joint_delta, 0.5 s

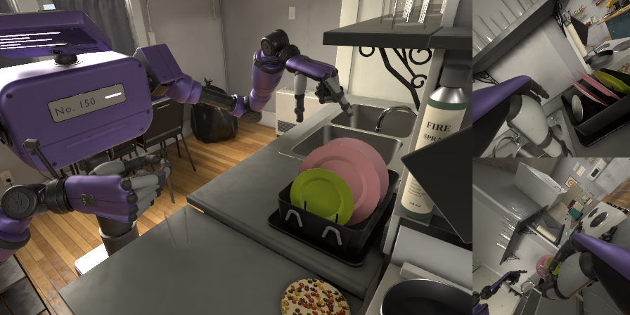R joints 31 44 -36 144 -153 36 -60, 578 -27 281, 5 100 0, 100 -5 0, 2, tips 29 61 196, 31 101 199, 12 79 110, -18 75 98, -39 74 89. L joints 41 51 4 121 50 -93 22, 750 571 254, 31 -2 -95, -95 0 -31, 122, tips 26 19 216, 26 -182 217, 11 -76 130, -17 -71 115, -37 -68 104. Torso joints 401. Camera 1188 -405 659, -59 65 -48, 76 65 -6

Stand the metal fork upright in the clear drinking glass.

R367448550456553439328498t501509497i502488493m500500500r500500500l501499501 L499500500500500500500499t500500500i500500501m500500500r500500499l500500500
